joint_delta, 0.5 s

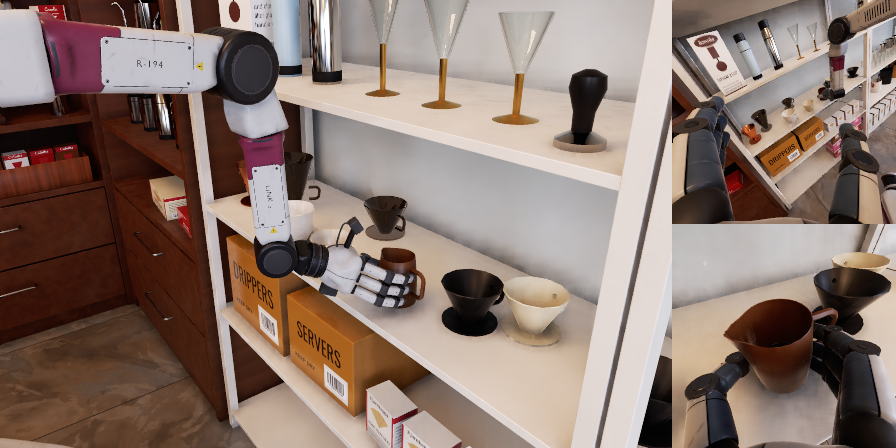R joints 89 38 4 84 30 65 85, 461 -674 44, 37 -85 -37, -92 -40 0, 59, tips 0 -43 145, 23 33 147, 0 34 147, -23 36 146. L joints 143 19 -8 125 -94 76 80, 460 119 404, 30 -95 -8, -88 -24 -41, 126, tips 0 76 145, 23 -74 147, 0 -74 147, -23 -74 147. Torso joints 297. Camera -433 -729 535, 91 17 -39, 17 -99 -2

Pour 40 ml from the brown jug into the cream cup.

R500500500500501500499505t500497500i500503500m500503500r500503500
